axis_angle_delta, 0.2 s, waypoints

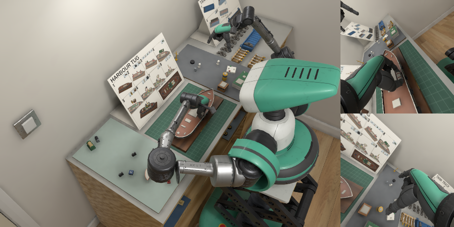R 468 -346 255, 1 1 -100, 100 -1 1, 72, tips 15 -12 123, 15 105 124, 6 44 74, -9 40 66, -21 39 60. L 385 -51 81, 0 -2 -100, -2 100 -2, 10, tips 17 -31 124, 17 -66 125, 7 -45 63, -10 -43 55, -22 -42 51. Base. Camera 26 771 1155, 35 -53 -77, -84 -55 0

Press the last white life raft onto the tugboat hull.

right position: 0.0 0.0 0.0; gripper: 7.2; thumb: 0.0 0.0 0.0; index: 0.0 0.0 0.1; middle: 0.0 0.0 0.1; ring: 0.0 0.0 0.0; little: 0.0 0.0 0.0
left position: -0.1 0.0 -0.8; rotation: 0.96 0.15 -0.22 0.1; gripper: 0.0; thumb: 0.3 -2.3 -0.8; index: 0.2 2.3 -0.8; middle: 0.0 0.0 0.0; ring: 0.0 0.0 0.0; little: 0.0 0.0 0.0
